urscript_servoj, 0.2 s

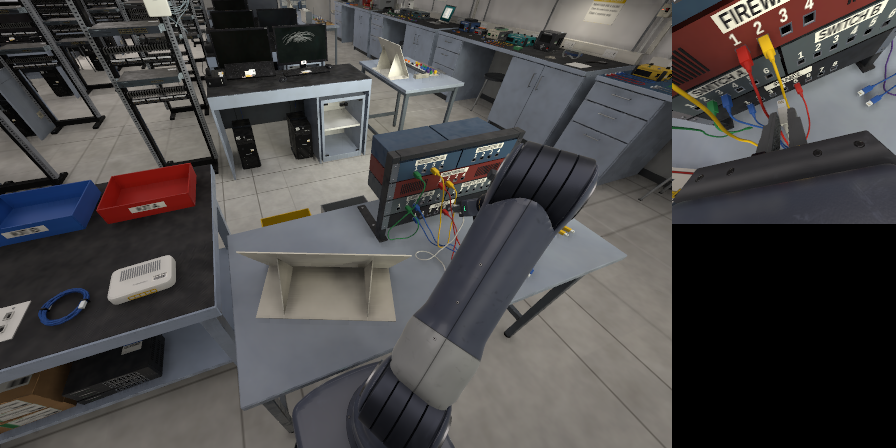R joints 60 47 74 55 42 -89, 473 -473 188, 69 -10 -72, -14 -99 0, 13. Torso joints 525. Base. Head -20 45. Camera 17 124 753, 66 -24 -71, -34 -94 0
servoj([1.0487, 0.8267, 1.2887, 0.9536, 0.7361, -1.5461])
rq_move(224)
set_torso([0.525])
set_base([0.000, 0.000, 0.0000])
set_head([-0.3506, 0.7855])

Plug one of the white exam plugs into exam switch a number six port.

servoj([1.0522, 0.8824, 1.2273, 1.0060, 0.8102, -1.6635])
rq_move(254)
set_base([0.000, 0.000, -0.0001])
